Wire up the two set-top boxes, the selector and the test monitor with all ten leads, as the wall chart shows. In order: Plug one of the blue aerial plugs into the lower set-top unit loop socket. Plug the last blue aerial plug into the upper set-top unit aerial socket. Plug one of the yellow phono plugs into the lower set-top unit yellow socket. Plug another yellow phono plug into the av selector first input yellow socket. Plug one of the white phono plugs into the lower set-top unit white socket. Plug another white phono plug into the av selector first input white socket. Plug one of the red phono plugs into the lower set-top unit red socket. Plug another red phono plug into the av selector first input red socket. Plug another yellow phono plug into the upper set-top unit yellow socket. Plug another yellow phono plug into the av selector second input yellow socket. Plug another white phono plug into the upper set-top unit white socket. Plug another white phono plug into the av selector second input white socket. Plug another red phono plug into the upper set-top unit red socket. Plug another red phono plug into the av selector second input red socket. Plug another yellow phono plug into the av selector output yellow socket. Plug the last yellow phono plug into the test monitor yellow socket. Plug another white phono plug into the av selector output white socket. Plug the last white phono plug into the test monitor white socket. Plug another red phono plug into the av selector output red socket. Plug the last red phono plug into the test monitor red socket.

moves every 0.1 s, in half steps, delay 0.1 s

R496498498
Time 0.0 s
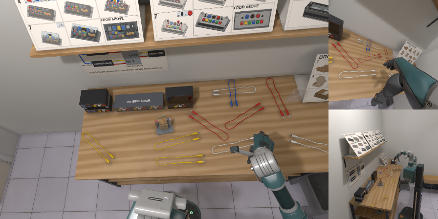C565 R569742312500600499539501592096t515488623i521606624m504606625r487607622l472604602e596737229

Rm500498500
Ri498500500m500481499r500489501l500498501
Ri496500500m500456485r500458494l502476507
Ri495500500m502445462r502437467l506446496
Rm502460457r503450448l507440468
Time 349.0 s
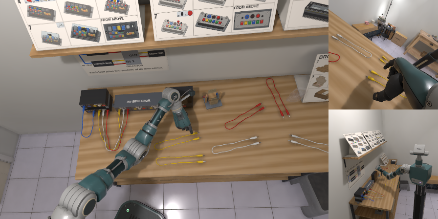C565 R506793361525597507525500403054t515500624i515595625m506543574r490540566l478539560e439761316

R497544497e501538504
R497540497e501536504
R497534497e503534506
R497524497e505532506
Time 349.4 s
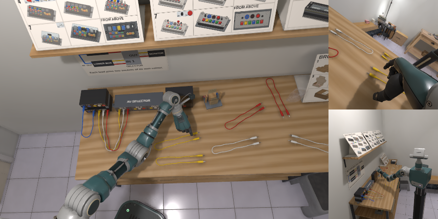C565 R506801361525597507525500403054t515500624i515595625m506543574r490540566l478539560e439770316

R497512497
hold
hold
hold
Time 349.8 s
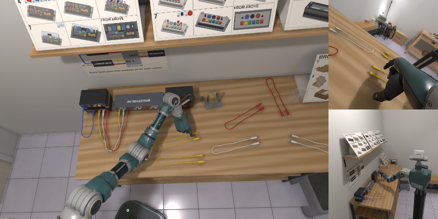C565 R506803361525597507525500403054t515500624i515595625m506543574r490540566l478539560e439773316

hold
R508510503508500503500
R517520507517502504500
R522528507520502504500
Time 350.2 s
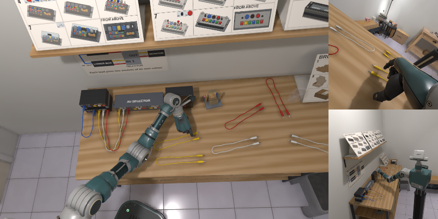C565 R508805362523597512525506403054t515500624i515595625m506543574r490540566l478539560e439772316

R519532507520500504500
R511530503513500502500
R503524497506500500500
R500514492
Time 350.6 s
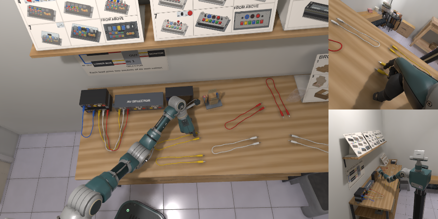C565 R511811363522595521524515404054t515500624i515595625m506543574r490540566l478539560e440773315

R501506483
R504500475
R506498471
R504498472
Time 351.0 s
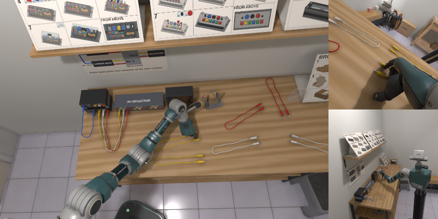C565 R512812359522595521524516404054t515500624i515594625m506543574r490540566l478539560e439776312

R503498476t500502500i500497500
R501500486497500500500t500505498i499491494
R500502494t500510492i499488487
R499502499496500498500t501512484i501488483
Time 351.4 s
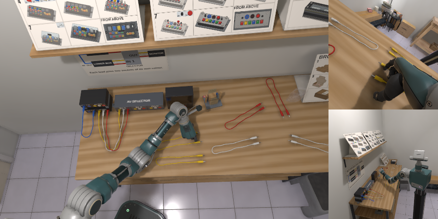C565 R513813356521596520524514404043t515506622i515584619m506543574r490540566l478539560e440777310

R497504500492500497500t501510485i502490489
R497504500492500497500t501510490i502490495
R499504501492500497500t501511496i501490499
R499504499492500497500t501510498i501494499
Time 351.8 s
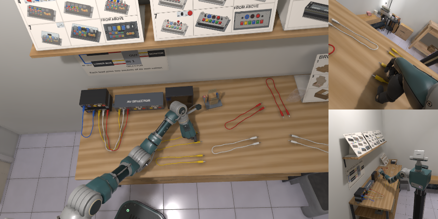C565 R513814356523596514525509403022t517520607i517571608m506543574r490540566l478539560e440776311

R499504499492500497500t501508500i501495500
R497504500493500498500t500501499i501496498m500500499r500500499l501500499
R497502500493500498500t499495500i500498500m500500501r499500500l501500500
R497502500493500498500t500499500
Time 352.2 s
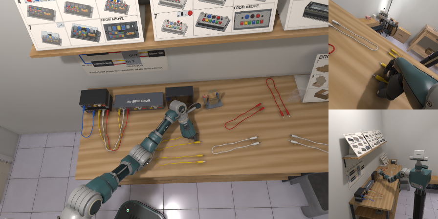C565 R513815356525596509525503403014t517525606i518565607m506543574r490540566l479539559e441774312

R499504499494500500500t500503500m500500501r500500501
R499502499
R497502497t500505498i501494498m500500498r500500499l500500499
R497504497t501511496i502488495m500500497r500500497l500500497
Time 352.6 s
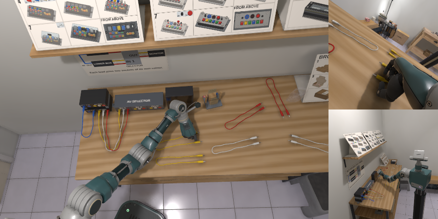C565 R513816356525597506525500403011t517528606i518565607m506543574r490540566l479539559e442773313

R497506497t500500501i499501501m500501500r500499500l500499500
R497504497t500497502i499506502m500500502r500500501l500500501
R496504498m500500502
R496504498
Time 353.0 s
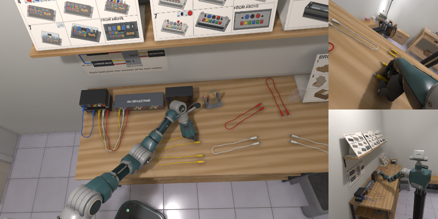C565 R513817356525597506525500403010t517529606i518565607m506543574r490540566l478539559e441773313

R497504497
hold
hold
hold
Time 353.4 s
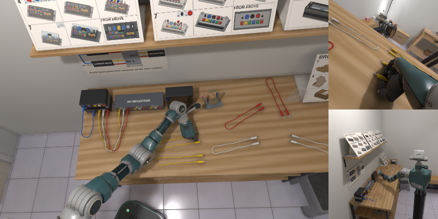C565 R513818356525597506525500403011t517528607i518566608m506543574r490540566l478539559e441773313

hold
hold
R499498499
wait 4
R496502496
R496506496
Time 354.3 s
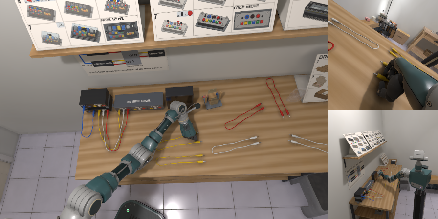C565 R514818356525597506525500403011t517528607i518566608m506543574r490540566l478539559e441773313

R496508496
R496508496499500499500
R497498497500500500500
hold
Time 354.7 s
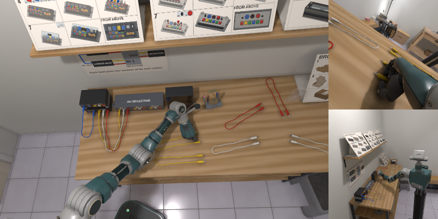C565 R513819356525597506525500403011t518529606i518566608m506543574r490540566l478539559e441773313

R497498497500500500500
hold
R497498497
hold
Rt500502500i500499500
R497500497t500505500i500495500
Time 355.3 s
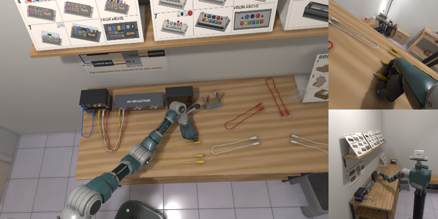C565 R513819356525597506525500403011t517528606i518566608m506543574r490540566l478539559e441774313

hold
Ri501495500
Ri501495500
Rt500501500i501495500
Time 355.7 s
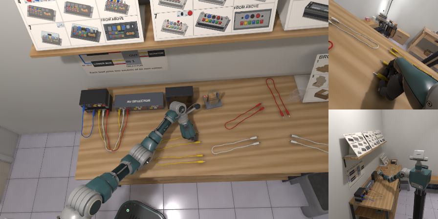C565 R513819356525597507525500403004t518533606i518561608m506543574r490540566l478539559e441774313

Rt500502500i500495500
R497500497t500501500i499500500
Rt500505497i501494496m500500499r500500499l501500499
Rt501513492i503487491m500500497r500500497l501500497
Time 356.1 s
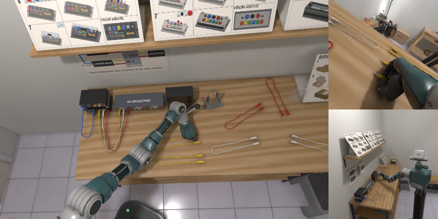C565 R513819356525597507525500403002t518534606i518558608m506543574r490540566l478539559e441774313

R497490497t502516490i504484489
R497478497t502514493i503487492m500500497r500500497l501500497
R489458497501498499500i503486493m500500497r500500497
R476444494501494499500t501510496i502489495m500500497l500500498
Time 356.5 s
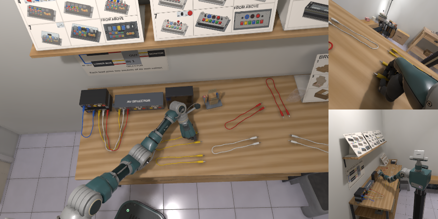C565 R513817356525597507525500403000t518536605i519556607m506543571r490540562l479539556e441775312

R448448490504486502500t500506498i501493497m500500497r500500497l500500498e458538489
R422460484507478505500t501508496i502492495m500500497l500500498e421554490
R401470479507474505500t501509495i502490494m500500497r500501497l500501498e393556491
R392472479508474503500t501511494m500500497l500501498e381544494
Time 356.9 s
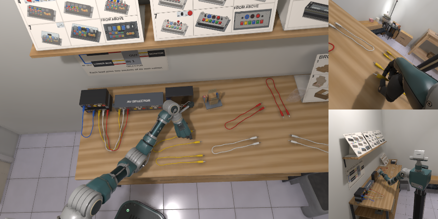C565 R501807353523597513536504407000t518535606i519556608m506543567r490540559l479540553e426785309

R389472478507472505500t501512494i502489493m500500497r500501498e376532496
R389472478508470506500m500501498r500501499l500501499e370518499
R386470478508470506500t502511494l500501499e361502501
R382468477508470506500m500501499r499501499e350484503
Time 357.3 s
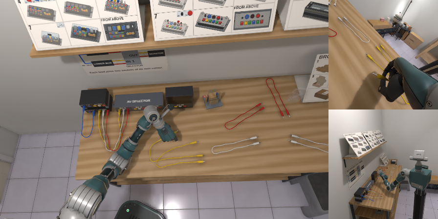C565 R478801349516596523554511417000t517535606i519556608m506544563r490541557l478541552e398790308

R381468475507468507500e341464500
R380468474507468507500e337444495
R380466474507468507500e345432486
R378466472507468510500e373448463
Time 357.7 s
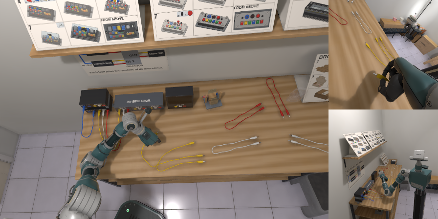C565 R452795344505595530571518432000t518535606i519556607m506545563r490542556l478542551e363780306

R381468472505468509500
R382470474505468509500
R379474485504468510500e435486427
R377478498504468510500e471514426
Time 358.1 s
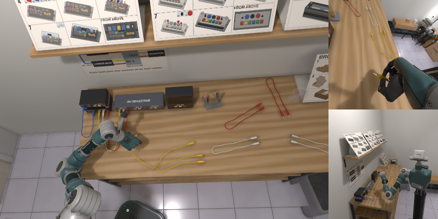C565 R426788339492594533584525451000t518535606i519556607m506545563r490542556l478542551e345775292

R379488517502468511500e511544437
R384496532502468511500e539556457
R388504549502470511500e541544482
R392512559499470511500e521520500
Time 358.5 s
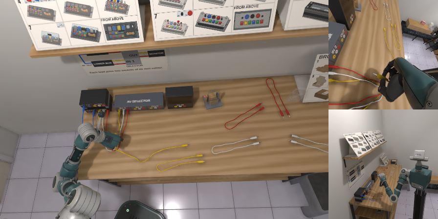C565 R399786344478592532591532472000t518535606i519556607m506545563r490542556l478542551e350784281

R396514569499472511500e506502513
R398514572501472510500e496488520
R411512566501476510500e489482521
R425512557501480510500
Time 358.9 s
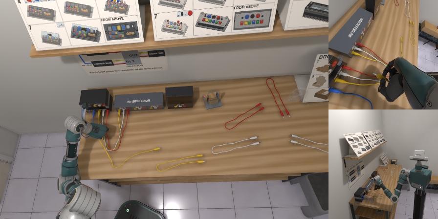C565 R377789359465590525592538491000t518535606i519556607m506545563r490542556l478542551e349782284

R444508542501484507500e481476517
R462506529501488504500e482478510
R479504516
hold
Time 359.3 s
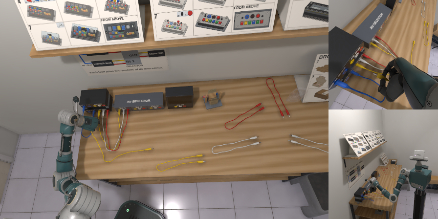C565 R365790368459589521591542501000t518535606i519556607m506545563r490542556l478542551e345778286

hold
hold
hold
hold
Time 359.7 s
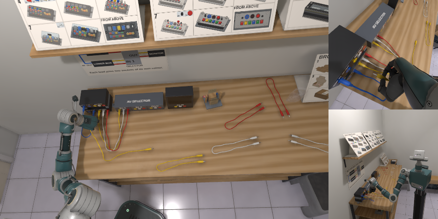C565 R365791368459589522591542501000t518535606i519556607m506545563r490542556l478542551e345778286

R503498497
R506498497
hold
hold
hold
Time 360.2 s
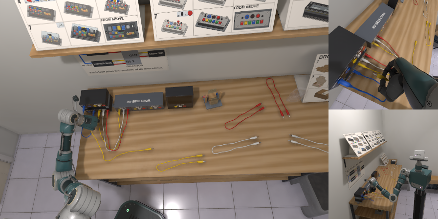C565 R366791368459589522591542501000t518535606i519556607m506545563r490542556l478542551e346778286

R502504511e491486511
R504512529499502501500t502510495r500501499e486476520
R505516541e494476532
R506516546497502500500
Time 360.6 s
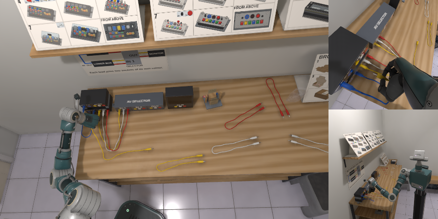C565 R366793374459589521591542500000t518535606i519556607m506545563r490542556l478542551e344775290

R506514543i502490494
R505508539
R501504528
R499500517t502506497i496493496r500501500
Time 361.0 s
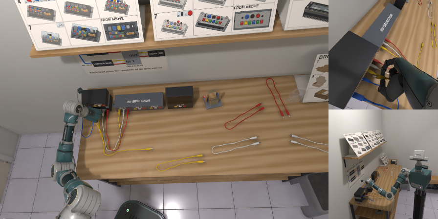C565 R367796382459589520591542499000t517535606i525555607m506545563r490543556l478542551e346772296

R501498507t502503499i494496498
hold
Ri500496497
Ri501496498
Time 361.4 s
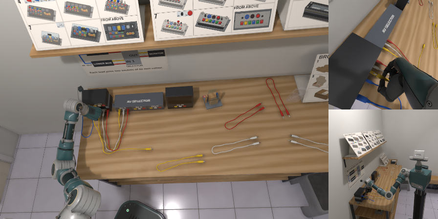C565 R367796384459589521591542499001t519534607i519556608m506545563r490543556l478542551e346772297

hold
R503498500501496501500
R504498504504494502500
R502498509503496500500
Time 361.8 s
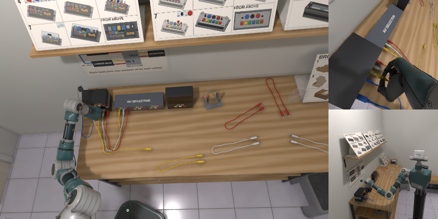C565 R367796384458588521590543501001t519534607i519556608m506545563r490543556l478542551e347772298

R501498510
R500498508
R501498507
R503498506
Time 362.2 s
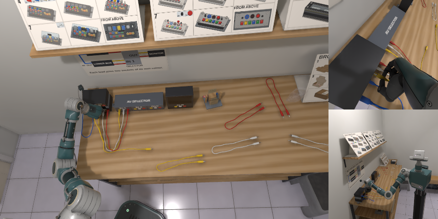C565 R367796387458589520591542502001t518534606i519556608m506545563r490543556l478542551e347772299

R503498506
Rt502506497i501495497
Rt502507496i501494496
Rt502508496i501493496
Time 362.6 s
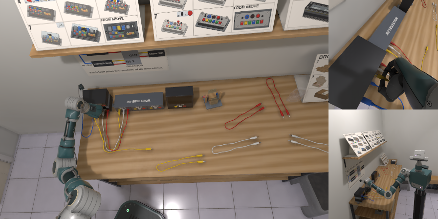C565 R367796387458588521591542502001t518534606i519556607m506545563r490543556l478542551e348771300

Rt502509496i501492496
R500498503t502512494i502489494
R497498508t503518490i504483489m500500501r500500501
R495498512t504520488i504481487
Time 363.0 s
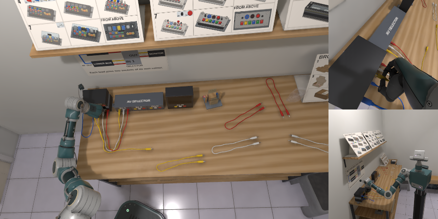C565 R367796388458588520591542502000t518536605i520556608m506545563r490543556l478542551e348771301

R496496514t503521488i503480486r500499500
R499496517m500500499r500500499
R500498518
R500498518
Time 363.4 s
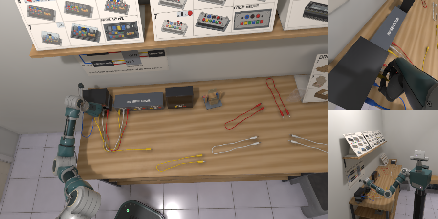C565 R367796390458588520591542502000t517537606i519556608m506545563r490543556l478541551e348770303

R499498511
hold
hold
R501498499t502511494i502488493
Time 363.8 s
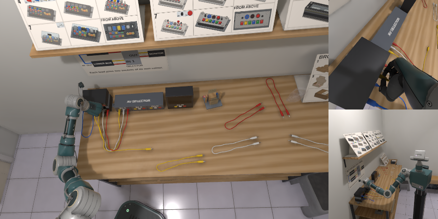C565 R367796390458588520591542502000t516537605i519556608m506545562r490543556l478541551e348770303

R501498489500500500500t501500500i500499500
R501498489t500499500i499500500
Rt499499500i497501499
Rt499498500i499502499
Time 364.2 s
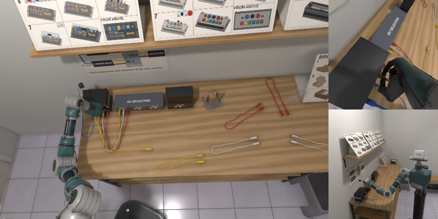C565 R367796390458588521591542501002t517535606i519558609m506545562r490543556l478541551e348770302

Rt499498499i499503499
Rt499492501i498508499m500499504r500498503l500500502
Rt500495501m500499506r500497504l500499503
R504492496t501498500i499504500m500501507r500498506l501498506
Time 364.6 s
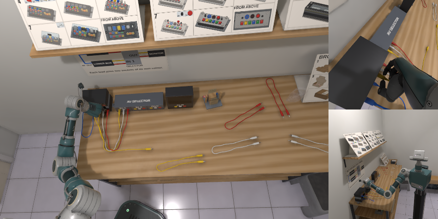C565 R367796389458589520591542501011t516528607i518565607m506544566r490541558l478541553e348770301

R509484492m500500506
R512472484i500499500m500500505l500500503
R514464471501502501500m500499504r500500502l500500502
R512458454504504502500r500500502l500500502
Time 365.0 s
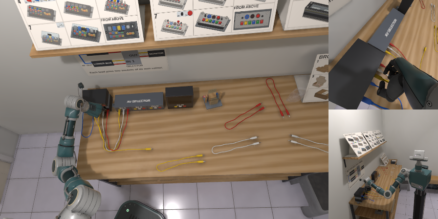C565 R369791386458588521590543501010t517529606i517565608m507544573r490540563l478540557e347770301

R510458440506504500500r500500502
R506466441504502499500r500500502e478500466
R505474455503502500500e472488472
R503486476e480486486
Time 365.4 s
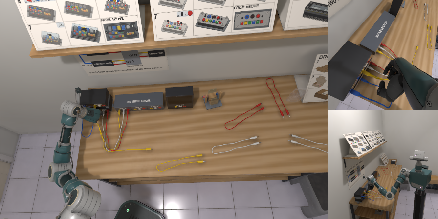C565 R370784375458587525590543500010t517529606i517565608m507543574r490540565l478540559e342770293

R500494492500500500500e492492497
R501500499
hold
R506500495501502499500t500499500
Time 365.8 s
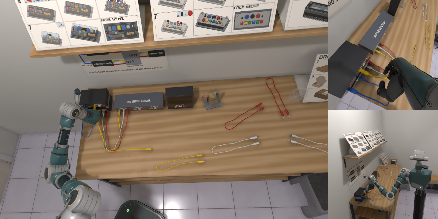C565 R370783375458587525590543500010t517529606i517565608m507543574r490540566l478540559e341769293

R519504485502512496500
R537510475500524494500
R557520462499540490500t500499501
R573526453498552486500e500512482
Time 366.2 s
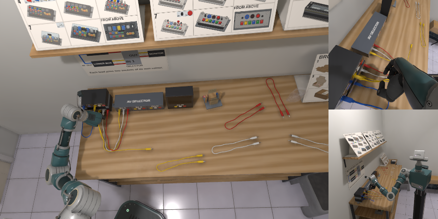C565 R378786370467589532591539485011t517529606i517565608m507543574r490540566l478540559e342772290

R581528446494558484500
R582528448492558485500
R585530448492558485500e505504503
R583528449492558485500e488478511
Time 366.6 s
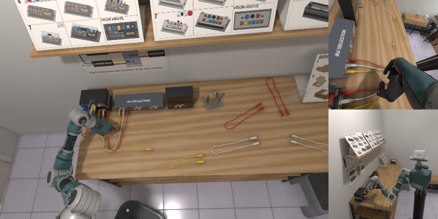C565 R396792359492593536580528447011t517528607i517565608m507543574r490540566l478540559e342774288

R582528448489558485500e482460524
R582528451486558488500e489460539
R585528451486558491500e506468554
R586528452486558491500e515466565
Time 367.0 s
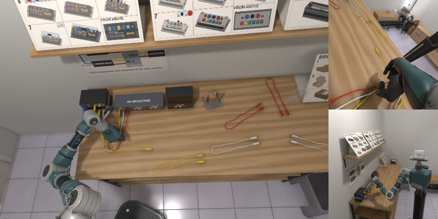C565 R414798348513595527552516416011t517528607i517565608m507543574r490540566l478540559e340766295

R585528451485558492500e526464574
R582528451485558495500e535456584
R576526456486552496500e542462580
R563520462487542498500e550482565
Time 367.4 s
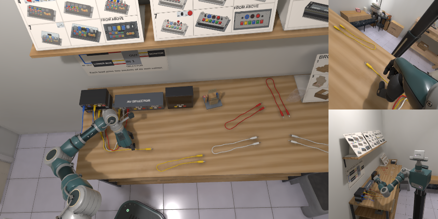C565 R432805338525597509514505401011t517528607i517565608m507543574r490540566l478540559e347758311

R547514471490530498500
R531508480494520500500
R515504487497510500500
R505500493500504500500
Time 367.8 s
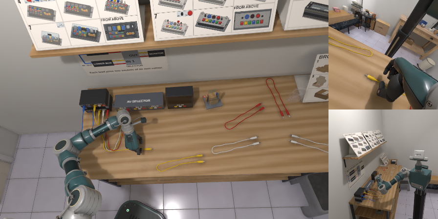C565 R439807333526597500498500400011t517528607i517565608m507543574r490540566l478540559e354759317

hold
hold
R510512499
R519526497500498500500
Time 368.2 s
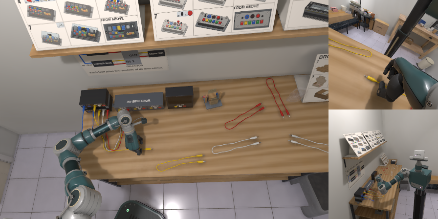C565 R439808333526597500498500400011t517528607i517565608m507543574r490540566l478540559e354759318

R523536496500496500500
R523538496
R519536497500498500500
R513530496
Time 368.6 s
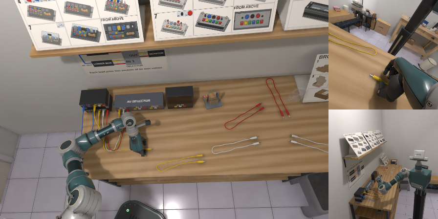C565 R444815333526597500499500400011t517528607i517565608m507543574r490540566l478540559e358763318

R506522497
R504514496
hold
R501502499
